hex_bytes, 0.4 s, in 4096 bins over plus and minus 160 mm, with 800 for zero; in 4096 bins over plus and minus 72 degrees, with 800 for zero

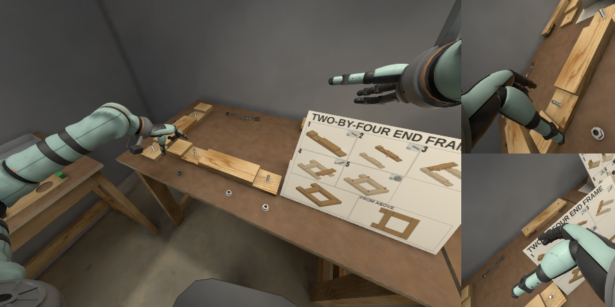R 220 123 289, -46 41 79, 86 42 29, 81, tips 13 -10 103, 18 89 104, 3 90 105. L -209 366 417, 7 98 17, -75 17 -64, 61, tips 13 11 103, 13 -89 104, 5 -37 62. Base. Camera 506, -2 71 71, 100 3 0

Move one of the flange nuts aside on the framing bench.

8008008008008008000008008008008008008008008008008599379317188777D43F0800800800800800800800800800800800800
